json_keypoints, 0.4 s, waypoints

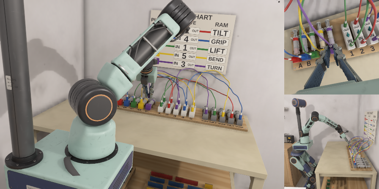R 673 -4 909, 56 0 -83, 0 -100 -1, 13. Camera -521 -281 1295, 92 24 -31, 28 -96 7
{"arm": {"points": [605.9, -4.4, 1008.0, 673.5, 12.3, 908.9, 673.4, -20.3, 908.7]}}

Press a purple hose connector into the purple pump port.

{"arm": {"points": [605.7, -4.9, 988.9, 673.0, 5.6, 889.6, 672.9, -14.6, 889.5]}}
